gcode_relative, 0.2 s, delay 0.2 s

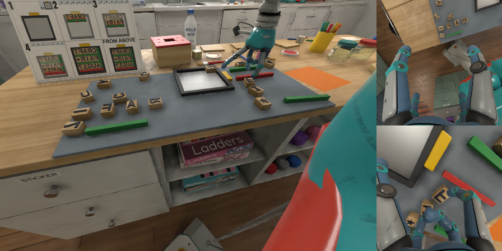R 347 -540 66, 0 1 -100, -66 -75 0, 68, tips 0 -98 105, 28 0 124, 0 -17 79, -28 0 123. L 488 63 540, -1 0 -100, 0 -100 0, 126, tips 0 73 123, 73 0 123, 0 -73 123, -73 0 123. Base. Head -42 45. Camera 137 -54 274, 53 -47 -71, -67 -74 0

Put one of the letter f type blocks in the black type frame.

T1 G91 G1 X-0.2 Y-0.6 Z-13.1 A0.0 B0.0 C-0.2 S67.8
